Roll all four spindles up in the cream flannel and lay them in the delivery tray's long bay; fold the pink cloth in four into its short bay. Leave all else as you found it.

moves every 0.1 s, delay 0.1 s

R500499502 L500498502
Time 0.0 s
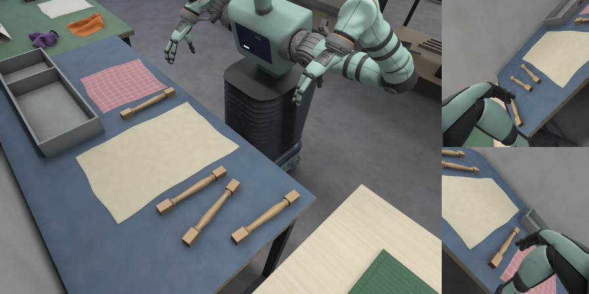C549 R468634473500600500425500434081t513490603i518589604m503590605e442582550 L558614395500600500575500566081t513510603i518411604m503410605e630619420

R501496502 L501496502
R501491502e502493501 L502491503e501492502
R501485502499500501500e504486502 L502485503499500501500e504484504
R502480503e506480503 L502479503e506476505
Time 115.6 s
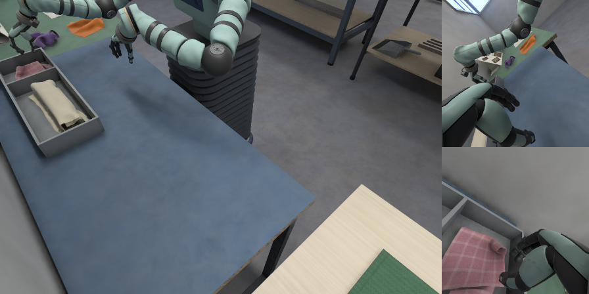C549 R312645503500600500404500474031t513518604i518561605m503561605e380629562 L415637477493600505582509443046t513490605i518432605m504431606e499608425

R507489501500495500500t500486500i500514500m500514500
R513482501500491500500t500487500i500513500m500513500
R519475501500487500500t500491500
R522471501500484500500
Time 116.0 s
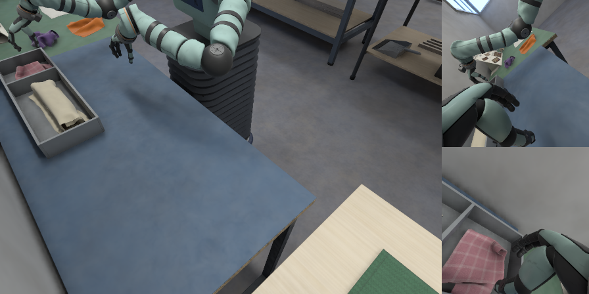C549 R317639503500600500408500461057t513505604i518574605m503574605e380630563 L415637477493600505582509443046t513490605i518432605m504431606e499608425

R522470501500484500500e497496501
R521470501500484500500
R519472501500485499500
R515479500500489499500
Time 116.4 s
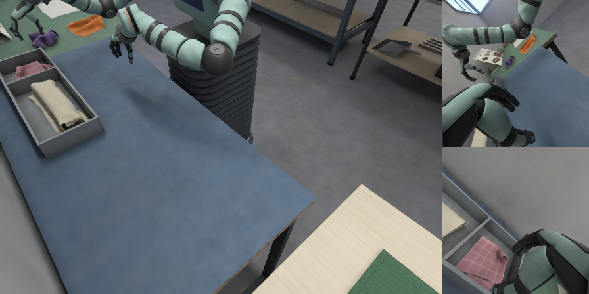C549 R326627503500600499420499440060t513503604i518575605m503575605e380628563 L415637477493600505582509443046t513490605i518432605m504431606e499608425

R510486501500494500500
R505492501500497500500
hold
hold
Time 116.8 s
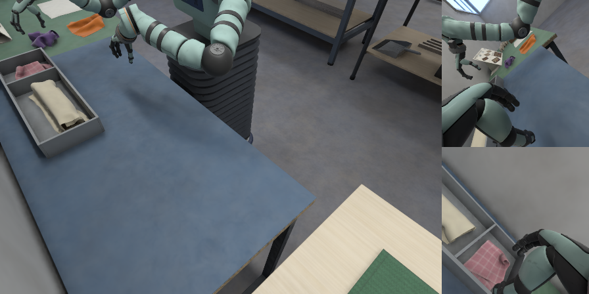C549 R328623503500600500423500436060t513503604i518575605m503575605e379628563 L415637477493600505582509443046t513490605i518432605m504431606e499608425

hold
hold
hold
hold
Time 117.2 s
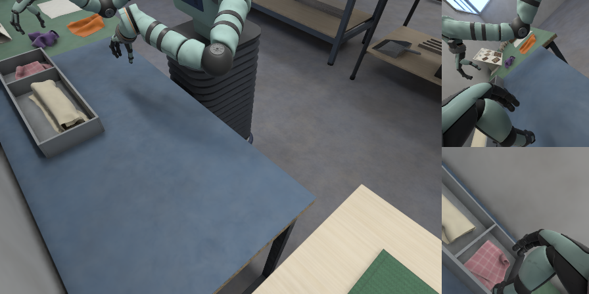C549 R328623503500600500423500436060t513503604i518575605m503575605e379628563 L415637477493600505582509443046t513490605i518432605m504431606e499608425

hold
hold
hold
hold
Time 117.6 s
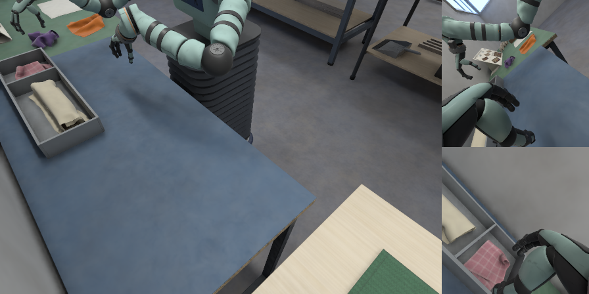C549 R328623503500600500423500436060t513503604i518575605m503575605e379628563 L415637477493600505582509443046t513490605i518432605m504431606e499608425

done
